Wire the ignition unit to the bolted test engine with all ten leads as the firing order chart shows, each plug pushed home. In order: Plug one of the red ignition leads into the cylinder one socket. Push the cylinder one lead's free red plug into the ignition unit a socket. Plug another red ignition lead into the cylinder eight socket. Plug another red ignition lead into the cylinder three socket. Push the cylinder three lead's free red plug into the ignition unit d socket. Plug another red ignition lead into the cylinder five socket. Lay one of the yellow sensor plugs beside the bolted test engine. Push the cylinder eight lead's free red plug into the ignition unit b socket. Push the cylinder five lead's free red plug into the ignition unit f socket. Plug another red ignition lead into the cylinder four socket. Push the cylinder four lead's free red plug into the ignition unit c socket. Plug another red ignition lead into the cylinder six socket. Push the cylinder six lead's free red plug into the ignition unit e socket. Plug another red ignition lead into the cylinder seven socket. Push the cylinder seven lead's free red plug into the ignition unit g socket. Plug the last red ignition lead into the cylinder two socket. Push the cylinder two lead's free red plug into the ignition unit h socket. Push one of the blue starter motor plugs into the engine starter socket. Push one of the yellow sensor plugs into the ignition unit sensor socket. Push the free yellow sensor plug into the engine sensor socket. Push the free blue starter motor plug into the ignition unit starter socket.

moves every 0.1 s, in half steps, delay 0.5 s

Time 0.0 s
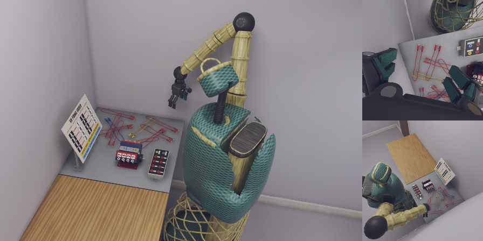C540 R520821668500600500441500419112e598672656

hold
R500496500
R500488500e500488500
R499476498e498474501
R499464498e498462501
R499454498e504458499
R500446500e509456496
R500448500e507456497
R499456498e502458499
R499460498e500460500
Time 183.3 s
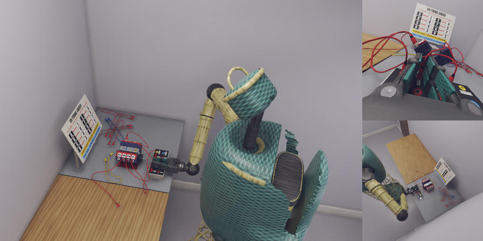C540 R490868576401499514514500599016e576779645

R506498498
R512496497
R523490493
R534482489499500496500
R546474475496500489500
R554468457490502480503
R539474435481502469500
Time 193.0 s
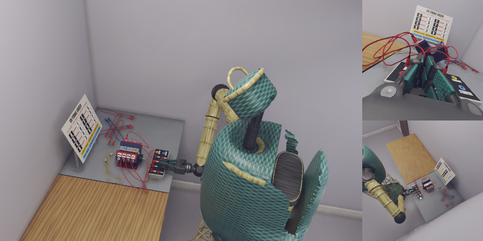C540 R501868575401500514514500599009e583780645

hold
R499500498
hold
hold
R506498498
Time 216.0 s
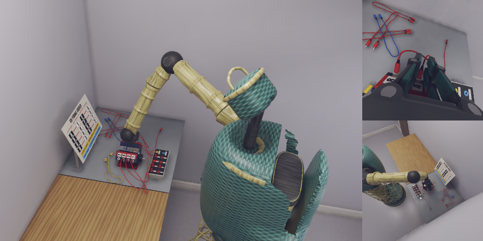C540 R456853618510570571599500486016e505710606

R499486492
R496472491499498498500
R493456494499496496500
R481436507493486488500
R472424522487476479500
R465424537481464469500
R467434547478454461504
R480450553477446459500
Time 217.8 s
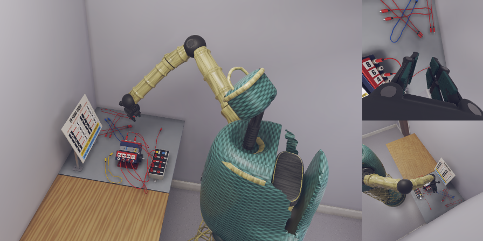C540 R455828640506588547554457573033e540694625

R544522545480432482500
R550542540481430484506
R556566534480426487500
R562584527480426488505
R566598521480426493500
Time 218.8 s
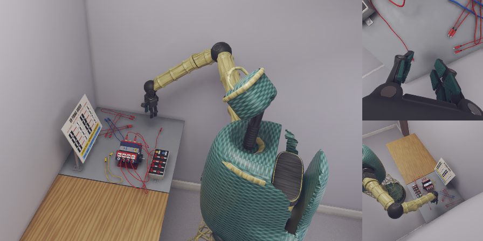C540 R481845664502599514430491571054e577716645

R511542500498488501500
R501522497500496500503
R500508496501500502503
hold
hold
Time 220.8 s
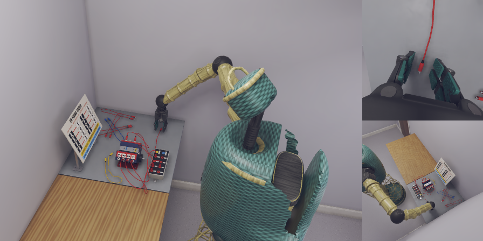C540 R495877667500600500403500526027e578734649

hold
R502506499
R502506499500500500474
hold
hold
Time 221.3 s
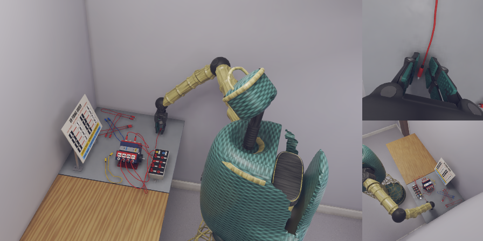C540 R494882666501600500403501525026e575736648

hold
hold
hold
R500496500
R499484498
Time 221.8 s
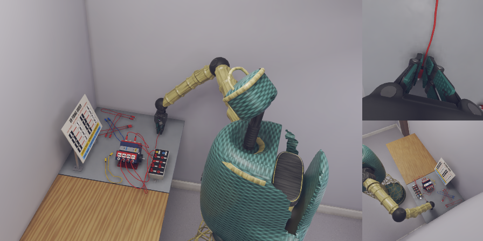C540 R494882666501600500403501525009e575736648

R502464493501504502500
R502444484501510504500
R502426467500522506500
R502416450498534507500
R503410432498544512500
R503410421497552514500
R505418410494556517500
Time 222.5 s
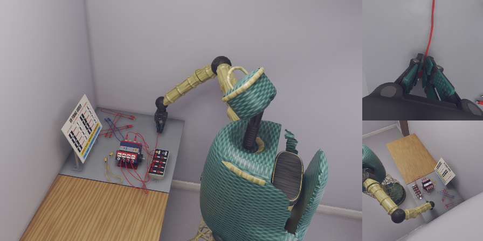C540 R495876665499600501404499528009e580733649

R504432402494556522500
R505454393492554529500
R505472388490552534500
R504486391488546535500
R504494395486542536500
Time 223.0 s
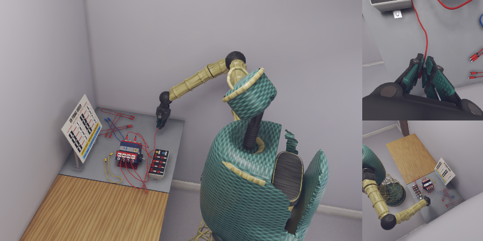C540 R495853647487599502424489564009e601725649

R503498400486538536500
R504500408485534534500
R505500414485530532500
R505502421486528529500
R503504432487522531500
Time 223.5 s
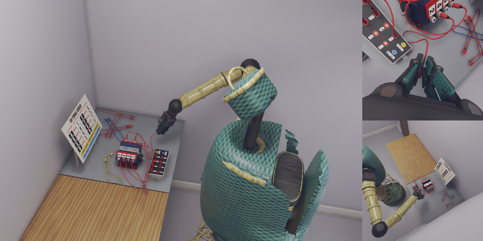C540 R496846619460592506466479592009e621738648

R501506444488518535500
R502508450488516535500
R503510458491512536500
R500514474495508536500e469514504
R500516483498504538500e459510505
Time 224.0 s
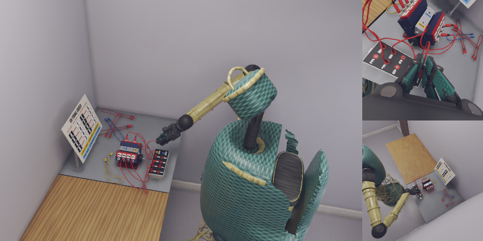C540 R497846597437577510498485599009e623745648

R499516487500504537500e445512507
R498520490501504540500e419516508
R496526495501502547500e386526505
R494530496504502552500e361536503
R488534498503502551500e363560492
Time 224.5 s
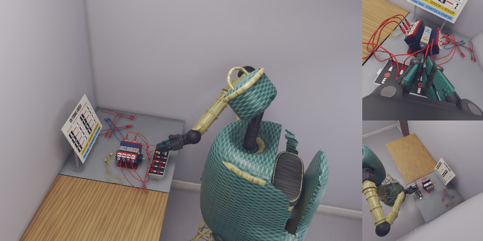C540 R497849588416553513511494599009e616748649

R482540498502502544500e386576485
R480542499503500529500e429572483
R479538502501500514500e460554486
R484526502e477530490
R492516501
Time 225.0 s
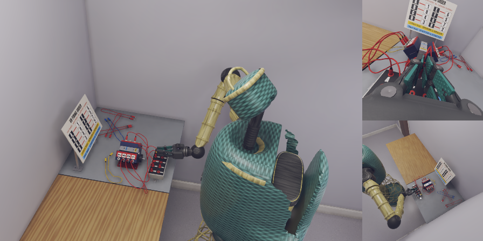C540 R496855586402514515515498599009e587757650

R496508500
hold
R500500500
hold
R499500498501500502500
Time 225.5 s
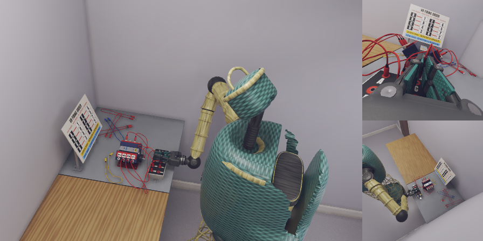C540 R492864587401500515515500599009e576769647

R501502497
R502504499
R502506499503500501500
R500508500
R499510498
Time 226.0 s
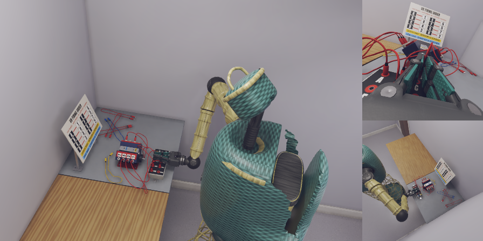C540 R491864587401500515515500599009e575769647

R500512500
R500514500
R500514500
R498516501
R498518501
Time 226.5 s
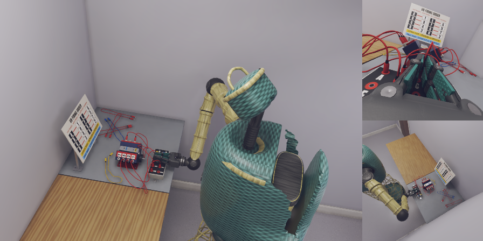C540 R492866586401498515515499599009e574771646

R500516500
R500500500499500498500
hold
hold
hold
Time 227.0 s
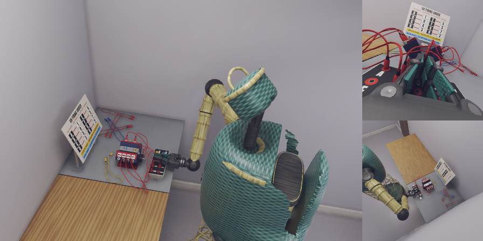C540 R492868586401497515515499599009e572772646

hold
hold
R500500500499500498510
R500500500499500498507
hold
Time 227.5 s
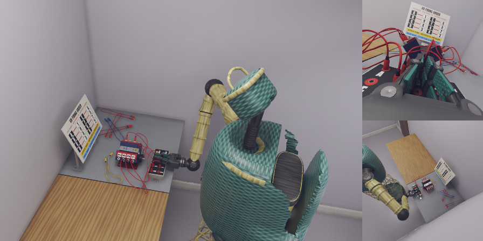C540 R492868587401498515515499599009e572772646

hold
hold
hold
R506498498
R514496497
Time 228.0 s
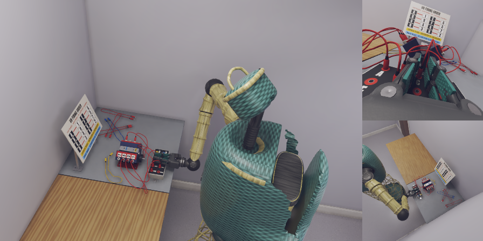C540 R492868587401499515515499599016e573772646

R525488499
R532480505500500496500
R534472525497500488500
R531466546494500481500
R522472556495500476500
R511480556494500474500
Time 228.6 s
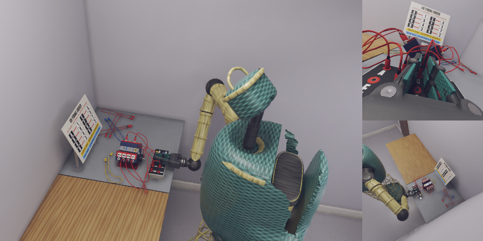C540 R494867586401499515515499599016e575771646

R506486558494500474500
R504486559494500474500
R507486560494502474500
R507486560492502475500
R504490559492500475500
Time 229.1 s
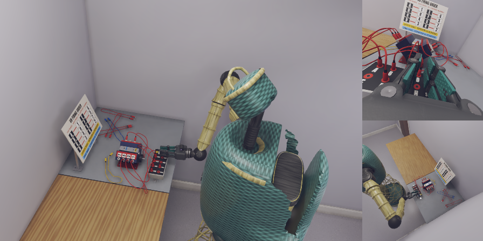C540 R501860598403517515515501599016e599755650

R501490558495500476500e616536462
R501488551494500479500e575520472
R499490546492502480500
R496492545493504481500
R495492543493504483500
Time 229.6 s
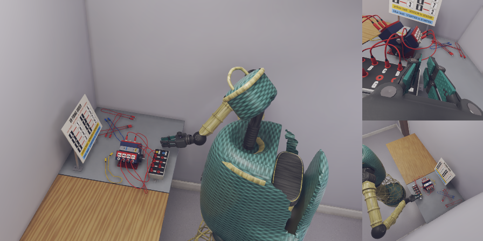C540 R502857615410540514517503599016e636753644

R495492543495502483505
R489492543493504481500
R480494542488510481500
R473496541486512480500
R472496543486512480500
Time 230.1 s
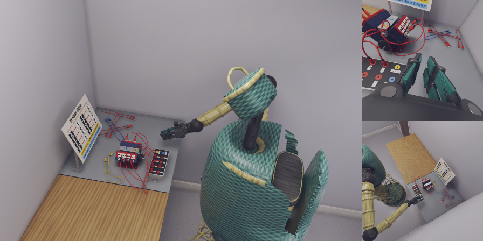C540 R502855627419557512519506598016e647755640

R466496544482514481506
R445498552476524477500
R425500560469534471507
R408500567468540468500
R399500570467546466507e352490524
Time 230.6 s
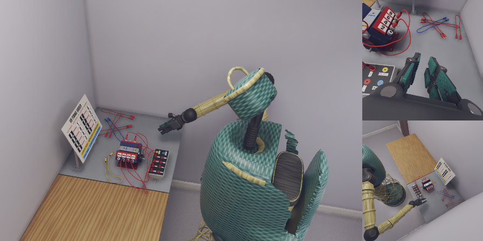C540 R497854639431571511528513595021e641752643

R395500567471550464500e339492517
R396502558473552465506e332494506
R392506536479550469500e336496494
R389514514484548476505
R388522489488548481500
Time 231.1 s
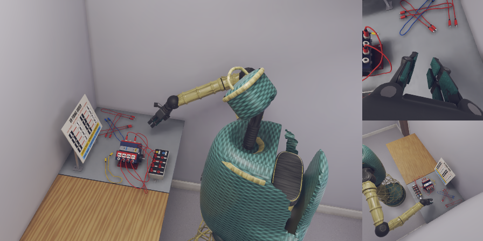C540 R477854656454588507560526576040e612750650

R387526470490546487505
R384530458492544490500
R384530456494544490503
R393536458496542491500
R405540462497536493500
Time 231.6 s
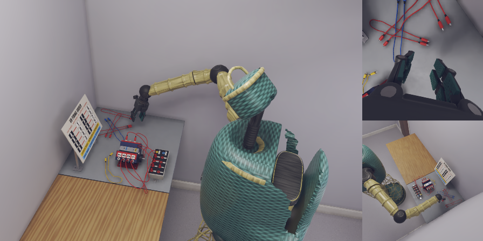C540 R448857664479598502591519536051e569750648

R429544472498526494500
R453544484501518497500
R476540494502510499500
R491528499
R498516501
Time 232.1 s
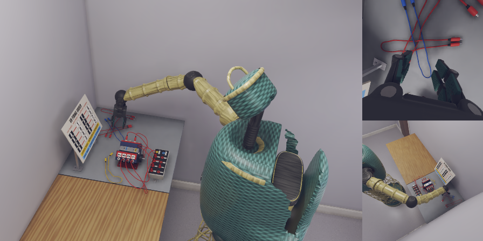C540 R419866653489599500599511498058e533758634

hold
hold
hold
hold
R501504497506504500460
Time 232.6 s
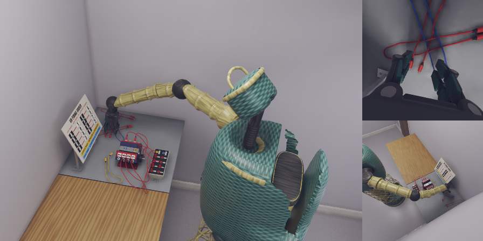C540 R412875651491600501599509490058e523765626

R502508493513508499460
R500510489516508498460
R501510491516508498476
R500514496
R498518501
R499520503
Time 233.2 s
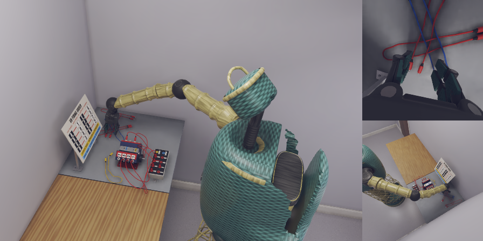C540 R412876651491599506599510488040e522764626

R501516502
hold
R499500498
R499502498502500499484
hold
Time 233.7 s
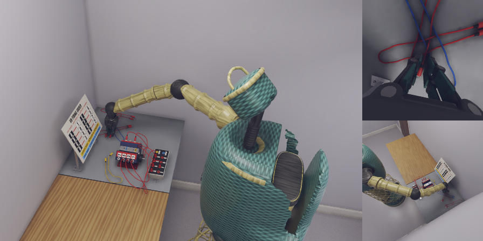C540 R412880650492599513598510485016e520764624

hold
hold
hold
hold
R500492500
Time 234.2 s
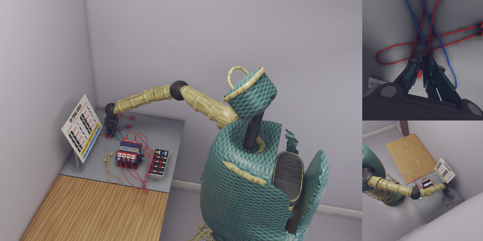C540 R412881650492599513598510485010e519765624

R500480500
R501460508
R505442517
R508422536
R510408548
R513398559e534460525
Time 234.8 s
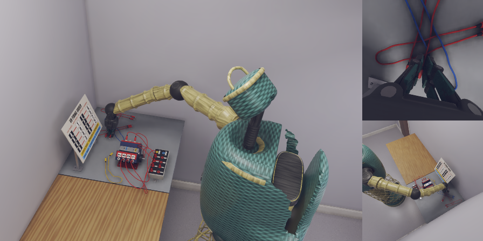C540 R412880650492599514598510485010e520764624

R515394559502500499500
R513392542507500497500
R508386520513500495500
R502380495520502492500
R499376477524502490500
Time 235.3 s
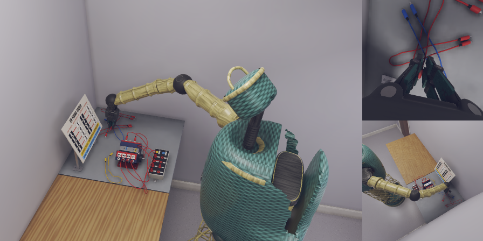C540 R413862659492599513598510485010e527753630

R499376466526502490500
R500376463527502492500
R500376461529500491500
R500376461528502489500
R498374462528502489500
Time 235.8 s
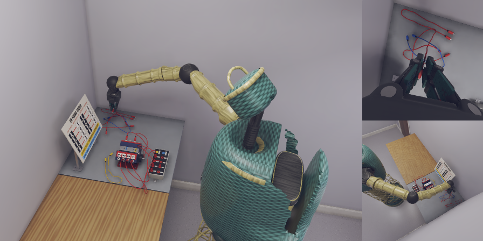C540 R416832666495597524599508486010e531735633

R498374462528502489500
R500378468526502490500e488438470
R500380472520502492500
R499386481515502494500
R499394487509502496500
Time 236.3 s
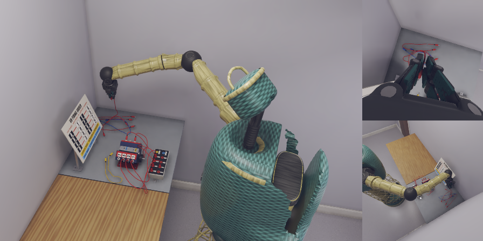C540 R416799657503588547599504486010e531714628

R499408492506500498500
R499420498
R500444500
R499466498
R499486498
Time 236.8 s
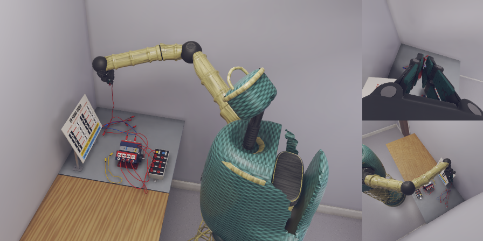C540 R416767651509578562599501486010e530699622

R499494498
hold
hold
hold
hold
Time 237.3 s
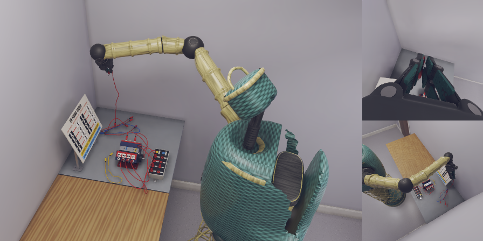C540 R416751650509577564599500486010e530693620

hold
hold
hold
hold
hold
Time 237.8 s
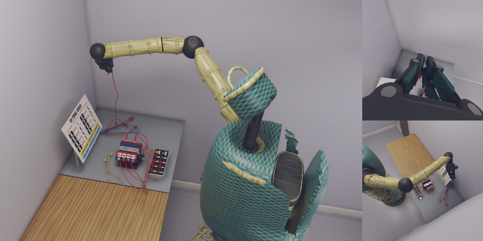C540 R416751650509577564599500486010e531693620

hold
hold
hold
hold
hold
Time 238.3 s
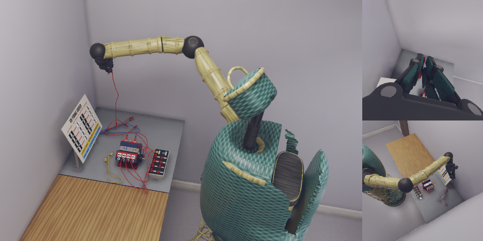C540 R416751650509577564599500486010e531693620

hold
hold
hold
hold
hold
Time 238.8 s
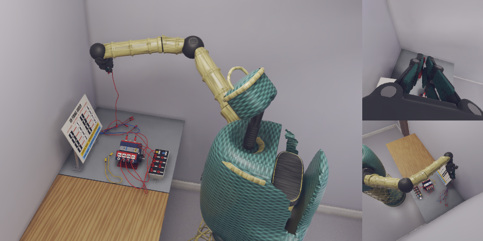C540 R416751650509577564599500486010e531693620

hold
hold
hold
hold
hold
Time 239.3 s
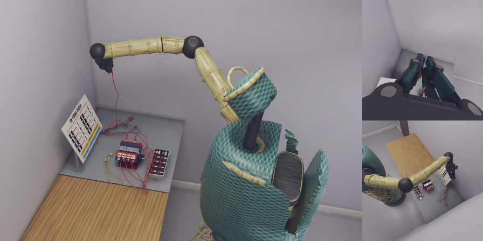C540 R416751650509577564599500486010e531693620

R501496497
R504496499
R506492500
R511488500
R517484500
